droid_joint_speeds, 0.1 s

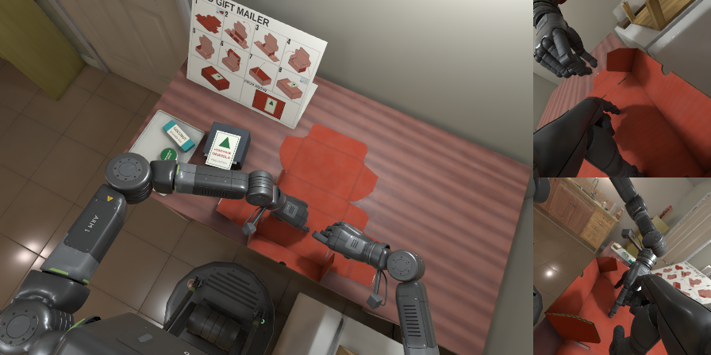R joints 53 62 -61 94 125 -63 -74, 420 -217 979, 2 31 -95, 4 95 31, 28, tips 14 17 107, 16 76 108, 6 43 74, -10 40 66, -22 39 60. L joints 76 11 -97 78 94 -43 -31, 444 -107 903, 4 -1 -100, 0 100 -1, 73, tips 15 14 122, 16 -104 124, 6 -43 74, -10 -40 66, -21 -39 60. Torso joints 368. Base. Camera 273 -99 1870, 26 12 -96, 44 -90 1

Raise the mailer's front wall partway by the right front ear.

[0.06, 0.28, 0.02, -0.25, 0.07, -0.18, -0.12, 0.72, 0.008, 0.012, 0.002, 0.000, 0.000, 0.000, 0.000, 0.000, 0.000, 0.000, 0.000, 0.000, 0.000, 0.000, 0.000, 0.00, 0.00, 0.00, 0.00, 0.00, 0.00, 0.00, 0.40, -0.003, -0.012, 0.009, 0.000, 0.000, 0.000, 0.000, 0.000, 0.000, 0.000, 0.000, 0.000, 0.000, 0.000, 0.000, 0.000, 0.000, 0.000, 0.00]
